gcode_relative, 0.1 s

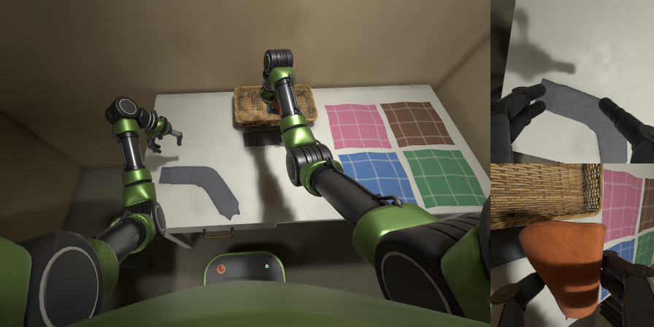R 683 -196 989, 1 -54 -84, 1 -84 54, 28, tips 0 -21 145, 12 24 147, -12 23 146. L 580 281 929, 1 0 -100, 25 -97 1, 65, tips 0 42 146, 12 -40 147, -12 -40 147. Base. Head -3 62. Camera 90 -3 1664, 47 -2 -88, -5 -100 0

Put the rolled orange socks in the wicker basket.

T1 G91 G1 X1.3 Y0.0 Z-0.9 A0.0 B0.0 C0.0 S27.0
T2 G91 G1 X1.2 Y0.0 Z-0.8 A0.0 B0.0 C0.0 S65.2
M100 (base) 19.6 0.0 0.0
